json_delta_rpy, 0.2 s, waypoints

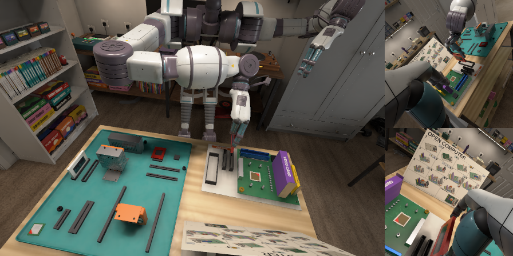R 584 89 204, 0 -1 -100, 98 -21 0, 65, tips 22 -1 153, 21 114 155, 9 56 79. L 331 430 385, 0 0 -100, -77 64 0, 119, tips 21 12 152, 34 -127 155, 9 -129 155. Base. Camera 1100 -129 694, -74 6 -67, 3 100 7

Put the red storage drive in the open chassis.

{"right": {"position": {"x": -2.3, "y": 20.0, "z": -46.0}, "rotation": {"roll": 0.4, "pitch": -0.4, "yaw": 0.0}, "grip": 0.42, "thumb": {"thumb_x": 0.3, "thumb_y": 23.0, "thumb_z": 1.0}, "index": {"index_x": 1.7, "index_y": -22.3, "index_z": 0.7}, "middle": {"middle_x": 0.0, "middle_y": -0.7, "middle_z": 0.6}}, "left": {"position": {"x": 0.1, "y": -0.6, "z": 0.3}, "rotation": {"roll": -0.1, "pitch": -0.1, "yaw": -0.1}, "thumb": {"thumb_x": 0.9, "thumb_y": 0.4, "thumb_z": 0.5}, "index": {"index_x": 0.1, "index_y": -1.7, "index_z": 0.0}, "middle": {"middle_x": 0.0, "middle_y": -0.6, "middle_z": 0.0}}}
